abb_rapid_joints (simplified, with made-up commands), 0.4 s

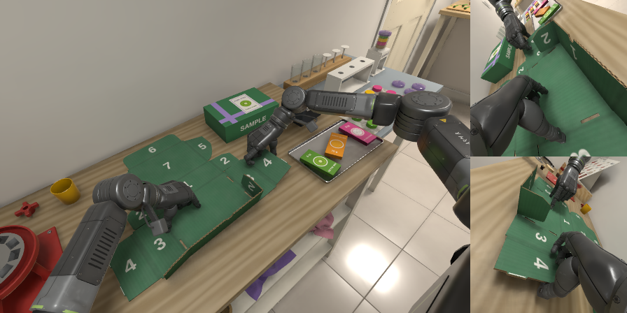R joints 92 47 -94 72 131 -62 -69, 561 -215 11, 2 13 -99, 16 98 13, 29, tips 16 17 107, 16 77 108, 6 44 74, -10 40 66, -22 39 60. L joints 85 33 -79 80 104 -63 -45, 548 73 15, 5 -1 -100, -9 100 -2, 63, tips 15 9 124, 14 -94 127, 6 -45 63, -10 -43 56, -22 -42 51. Torso joints 229. Base. Camera 167 178 585, 57 -43 -70, -63 -77 -4
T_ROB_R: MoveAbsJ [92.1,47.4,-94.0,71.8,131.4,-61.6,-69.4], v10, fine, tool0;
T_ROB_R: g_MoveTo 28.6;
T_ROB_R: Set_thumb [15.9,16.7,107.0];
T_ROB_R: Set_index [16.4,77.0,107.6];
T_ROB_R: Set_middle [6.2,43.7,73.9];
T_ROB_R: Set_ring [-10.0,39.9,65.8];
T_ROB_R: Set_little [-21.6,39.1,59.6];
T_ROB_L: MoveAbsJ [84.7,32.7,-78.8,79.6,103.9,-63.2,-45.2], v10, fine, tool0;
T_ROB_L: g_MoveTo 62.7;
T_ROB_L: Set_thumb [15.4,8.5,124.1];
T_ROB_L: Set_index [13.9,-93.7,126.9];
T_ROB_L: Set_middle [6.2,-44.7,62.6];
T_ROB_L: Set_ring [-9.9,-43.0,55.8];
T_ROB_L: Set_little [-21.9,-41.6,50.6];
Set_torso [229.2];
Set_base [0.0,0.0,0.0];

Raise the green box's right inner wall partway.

T_ROB_R: MoveAbsJ [101.8,44.3,-95.4,75.9,131.4,-62.6,-58.3], v300, fine, tool0;
T_ROB_R: g_MoveTo 28.3;
T_ROB_R: Set_thumb [15.7,17.4,106.4];
T_ROB_R: Set_index [16.6,76.5,106.9];
T_ROB_R: Set_middle [6.2,43.5,73.9];
T_ROB_R: Set_ring [-10.0,39.9,65.7];
T_ROB_R: Set_little [-21.0,39.2,58.8];
T_ROB_L: MoveAbsJ [83.3,32.5,-79.4,78.9,103.6,-62.5,-46.3], v30, fine, tool0;
T_ROB_L: g_MoveTo 47.9;
T_ROB_L: Set_thumb [15.5,-10.6,127.1];
T_ROB_L: Set_index [15.3,-85.5,128.9];
T_ROB_L: Set_middle [6.2,-44.2,63.0];
T_ROB_L: Set_ring [-10.1,-43.3,55.6];
T_ROB_L: Set_little [-21.2,-40.8,51.3];
Set_torso [227.5];
